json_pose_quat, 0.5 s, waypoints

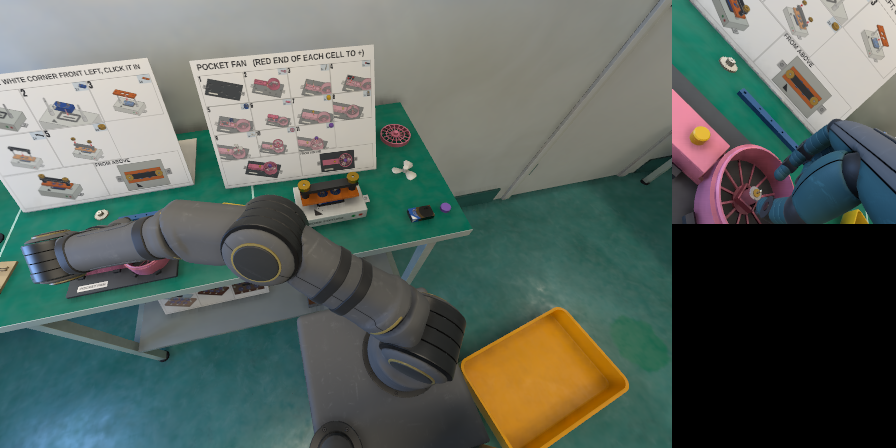R 384 489 57, 6 0 -100, 100 -3 6, 11, tips 12 23 105, 12 56 105, 6 36 61. Base. Camera 7 144 600, 52 -13 -84, -23 -97 0
{"arm": {"position": [0.384, 0.489, 0.057], "rotation": [0.021, 0.717, 0.696, 0.020], "gripper": 0.011, "thumb": [0.012, 0.023, 0.105], "index": [0.012, 0.056, 0.105], "middle": [0.006, 0.036, 0.061]}, "base": [0.000, 0.000, 0.000]}

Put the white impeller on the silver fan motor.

{"arm": {"position": [0.382, 0.479, 0.092], "rotation": [0.000, 0.717, 0.697, 0.002], "middle": [0.006, 0.036, 0.062]}}
